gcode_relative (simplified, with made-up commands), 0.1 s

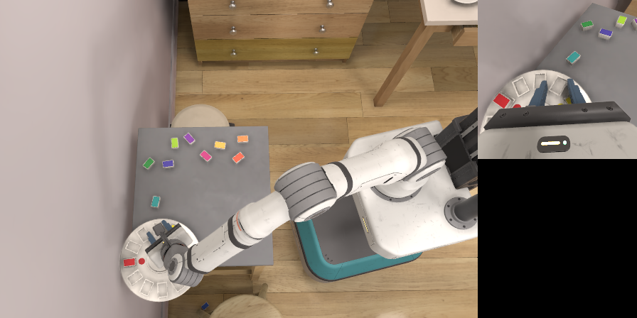R 739 -6 832, 31 -63 -71, -90 -44 0, 40. Base. Camera 570 260 2072, -7 -32 -95, -97 24 0

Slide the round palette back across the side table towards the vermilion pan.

G91 G1 X0.0 Y0.0 Z0.0 A0.0 B0.0 C0.0 S40.1
